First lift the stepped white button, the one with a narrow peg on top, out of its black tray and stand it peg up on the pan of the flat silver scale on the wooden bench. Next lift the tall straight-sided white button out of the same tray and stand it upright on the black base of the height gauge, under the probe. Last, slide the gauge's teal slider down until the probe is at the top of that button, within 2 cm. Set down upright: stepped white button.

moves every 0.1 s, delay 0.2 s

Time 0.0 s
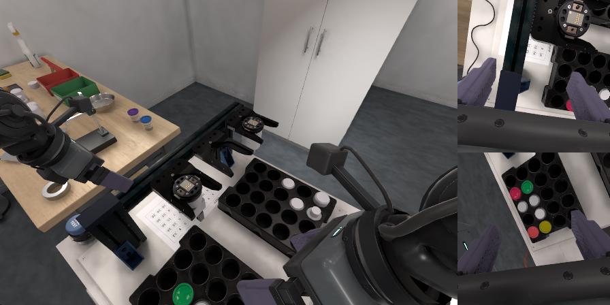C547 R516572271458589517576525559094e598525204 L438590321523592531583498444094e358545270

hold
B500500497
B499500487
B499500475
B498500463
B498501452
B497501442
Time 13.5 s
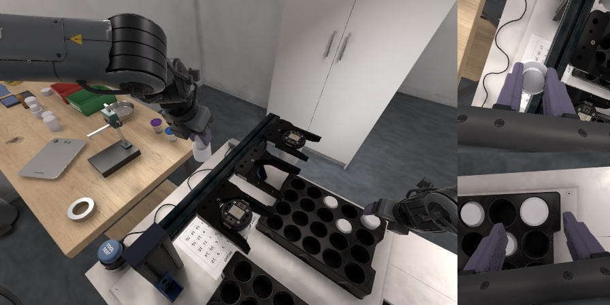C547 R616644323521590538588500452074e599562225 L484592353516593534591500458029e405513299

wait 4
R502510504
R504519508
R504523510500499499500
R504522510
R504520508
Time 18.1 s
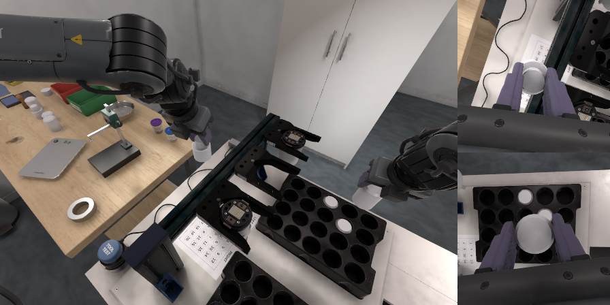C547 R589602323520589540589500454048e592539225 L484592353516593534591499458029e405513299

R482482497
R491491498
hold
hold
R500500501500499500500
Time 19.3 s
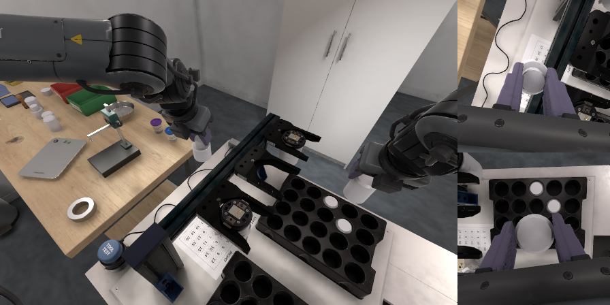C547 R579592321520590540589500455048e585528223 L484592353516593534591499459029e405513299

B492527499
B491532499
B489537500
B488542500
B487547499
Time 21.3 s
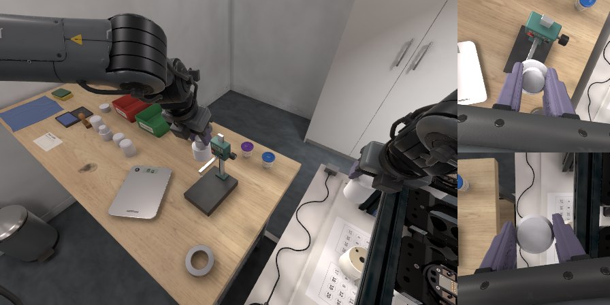C547 R579592321520590540589500455048e586528223 L484592353516593534591500458029e405513299

B483558500
B484554499
B486549499
B487545500
B488541500
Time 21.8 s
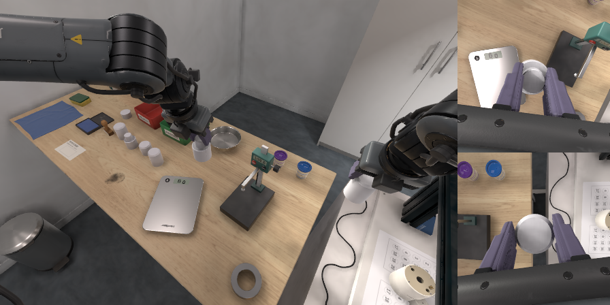C547 R579592321520590540589500455048e586528223 L484592353516593534591500458029e406513299

B490536500
B492530500
B493524499
B494519499
B496513500
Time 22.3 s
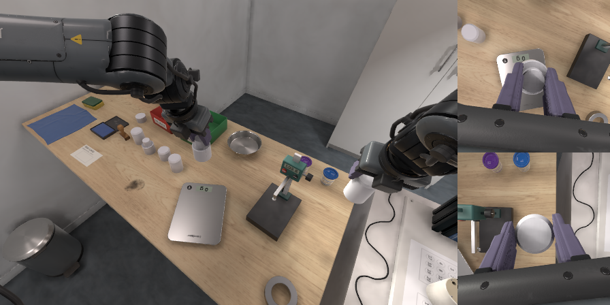C547 R579592321520590540589500455048e586528223 L484592353516593534591500458029e405513299

B498507500
hold
hold
hold
hold
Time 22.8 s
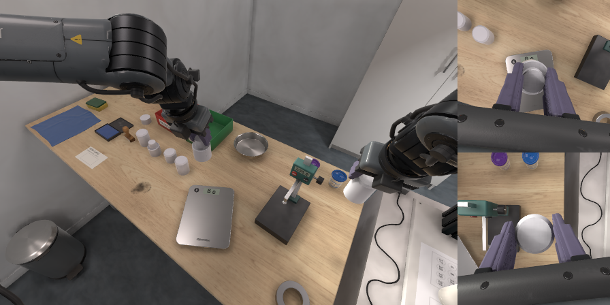C547 R579592321520590540589500455048e586528223 L484592353516593534591499458029e405513299

hold
L500507494
L500515486500501500500
L500523479500502500500
L500529474500502500500
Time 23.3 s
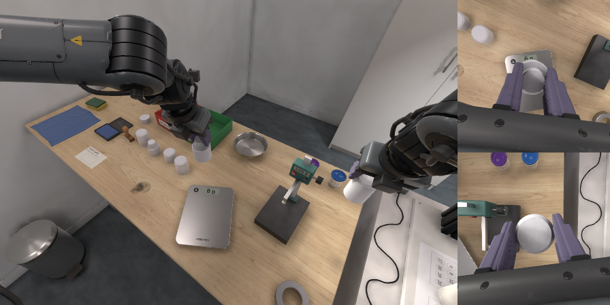C547 R579592321520590540589500455048e586528223 L484593352516593534591500458029e405513299

L500533471500502500500
L500536471500502500500
L500538475499503500500
L500541480499503500500
L500541487500502500500
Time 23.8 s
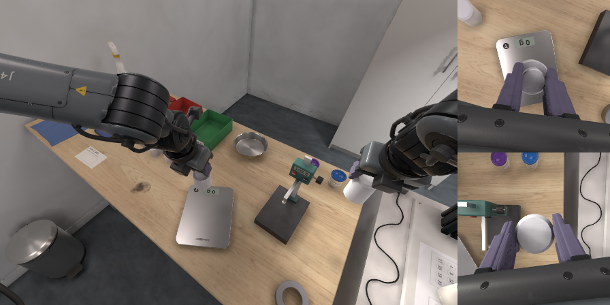C547 R579592321520590540589500455048e586528223 L484610338517592534589500455029e404516302

L500539492500502500500
L500531496500502500500
L500522499
L500511500
L500503500
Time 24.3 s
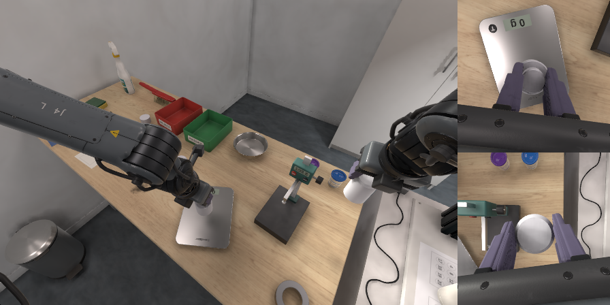C547 R579592321520590540589500455048e586528223 L484631331518593533587500451029e411523310

hold
hold
L500508501
L500517501
L500521501
L500520501
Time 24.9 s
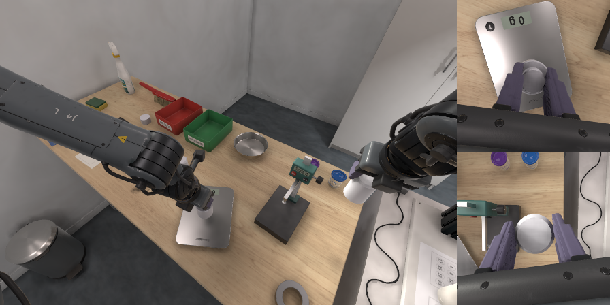C547 R579592321520590540589500455048e586528223 L484635331518593533587500451029e413525312

L500515501
L501510500
L500508500
L500507500500500500523
L500505500
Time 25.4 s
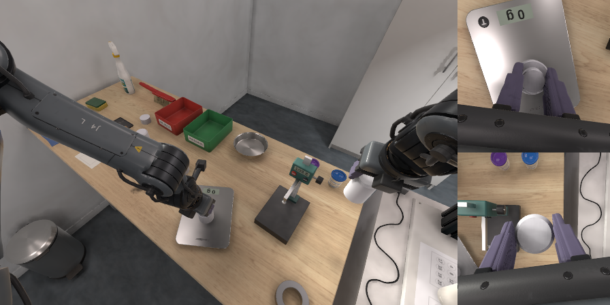C547 R579592321520590540589500455048e586528223 L484644331518593533587500451029e417529316

hold
hold
hold
hold
hold
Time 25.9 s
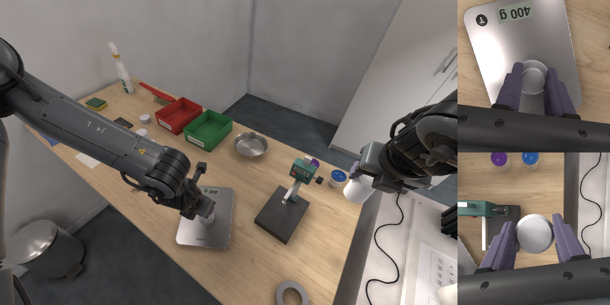C547 R579592321520590540589500455048e586528223 L484646331518593533587500451037e418530317

hold
hold
hold
R490505498 L498490497
R479512496 L495479493e486491491
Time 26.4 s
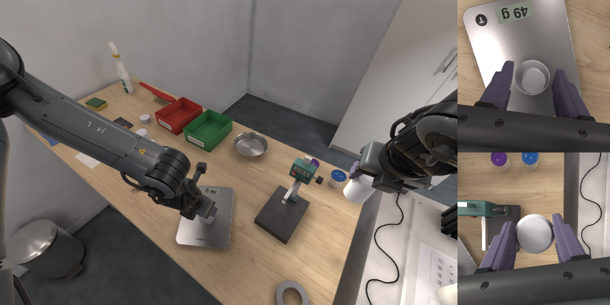C547 R579592321520590540589500455048e586528223 L484647332518593533587500451052e418530317

R468519493500499500500 L491471491500496500500e483486487
R461524492 L486467492499492500500e482483482
R458526491 L474469500500489500500e469489480
R455526491500499500500e487501512 L461475510500487501500e456501481
R455526491e482496513 L454480515500487501500e450511480
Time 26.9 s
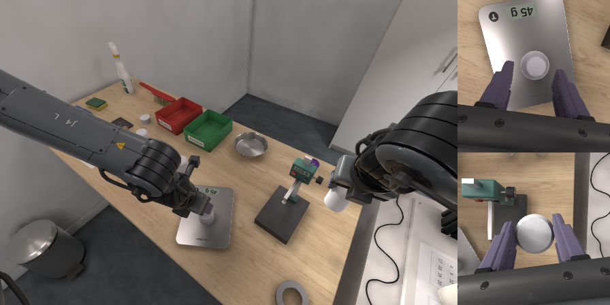C547 R566600318520590540590500456048e585529225 L480635328517593534590500456052e410524312

R456527491499499501500e481501515 L453482516500487500500
R460531491499499501500 L454483516500487500500
R464535492 L454483516500487501500e461518477
R474540494500499500500 L455483516500488501500e470503472
R484543497500498500500 L457484515500488501500e477497472
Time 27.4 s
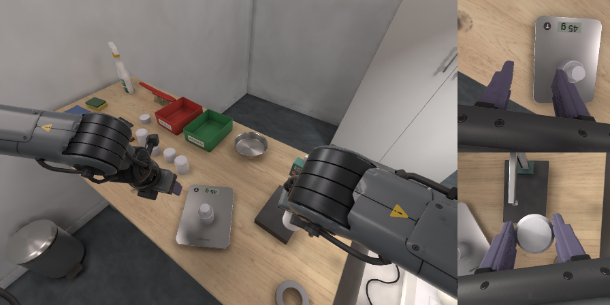C547 R542615313518590540590500457048e576531234 L457623335509593537598499479052e383531300

R492537498e499525513 L465487512500490501500e484496477
R498527499e502521508 L475491509500493500500e493491482
R501514500e501511504 L487495505e498491489
Re500503501
L500500500
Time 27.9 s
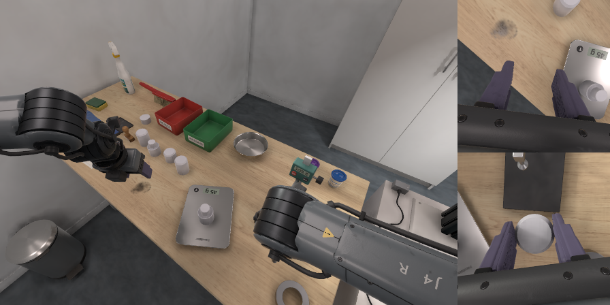C547 R534635311518590540591500459048e573543241 L437615342501593537600499498052e372532286

hold
hold
hold
R504502509
R508505518
R510506525500499500500
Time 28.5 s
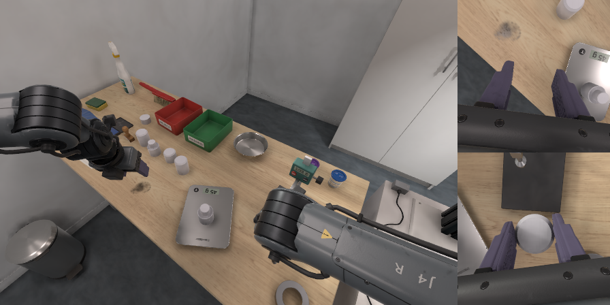C547 R534636312518590540591500459048e574544241 L436615342501593537600500499052e372531285

R512506528
R513505528
R511504525
R507504518
R504506510
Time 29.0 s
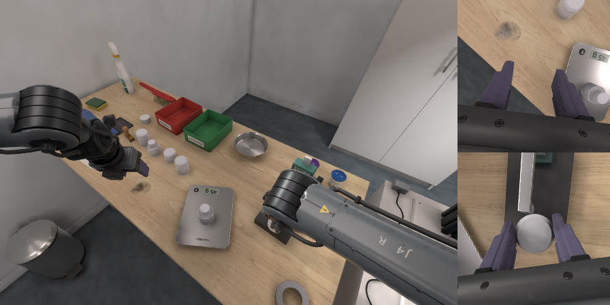C547 R540640325517590540592500460048e571548245 L436615342501593537600500499052e372531285

R502508504500500499500
R501508501500500499526
hold
R500501500
hold
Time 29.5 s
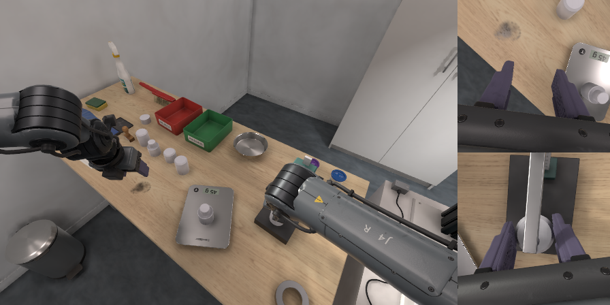C547 R542643330518590540592499460048e568552247 L436615342501593537600500499052e372531285

hold
R500500500
hold
hold
R499489498
R498477497500500500494
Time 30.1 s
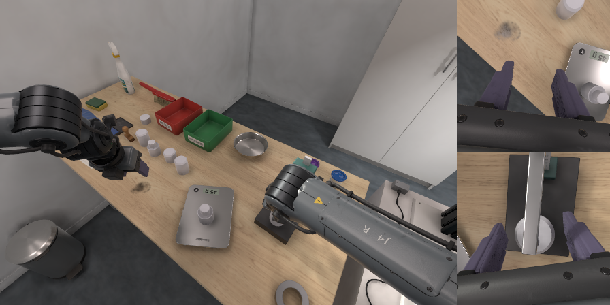C547 R542643330518590540592499460074e568552247 L436615342501593537600500499052e372531285

R500464499500501500500
R502456502500503500485
R505452506500504500500e492473494
R507452510500504500475
R512455515500504500500
